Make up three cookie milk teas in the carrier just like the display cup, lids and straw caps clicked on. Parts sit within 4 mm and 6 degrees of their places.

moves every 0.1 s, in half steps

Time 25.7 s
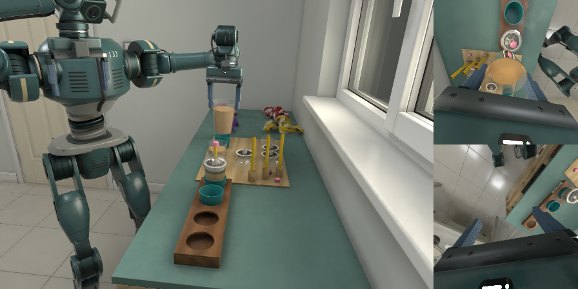C520 R415531439500600500576500565110e347491410 L506552483500600500403500524076e511519555

L469500397500490500500e492472402
L471506398500490500500
L475532412499492498500
L479558431497494499500
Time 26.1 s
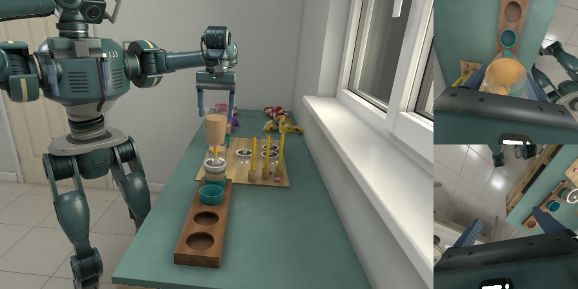C520 R415531439500600500576500565110e347491410 L500555461500600501401500517076e509516534

L487566452498494501500
L493558469
L495542480
L496524489
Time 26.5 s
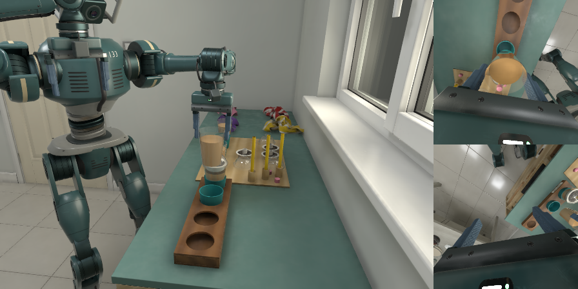C520 R415531439500600500576500565110e347491410 L497567453500600500401500514076e507521527

L497510495
hold
hold
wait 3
L501498502
